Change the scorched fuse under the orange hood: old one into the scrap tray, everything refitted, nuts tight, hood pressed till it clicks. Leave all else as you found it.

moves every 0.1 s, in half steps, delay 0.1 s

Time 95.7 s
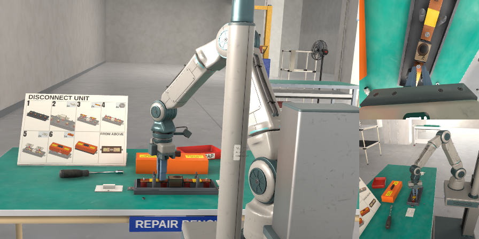C511 R493616572500600500532500405013e543501528

R505498507500610500500
R505500507500612500500
R503502505500612500500
R503500505500592500500
R503500503500558500500
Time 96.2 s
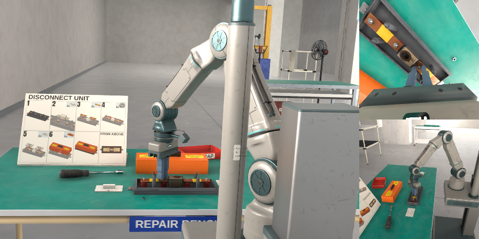C511 R494616574500600500438500422013e538501524

R502500501498528499487
hold
hold
hold
R501500498500474500500
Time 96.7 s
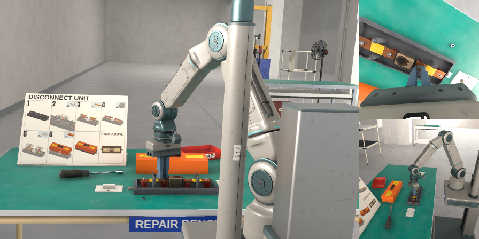C511 R494616574500600500418500442009e537501523

R500500494500430500500
R498500493500398500500
R499500492500386500500
R501500493500384500500
R502500491500382500500
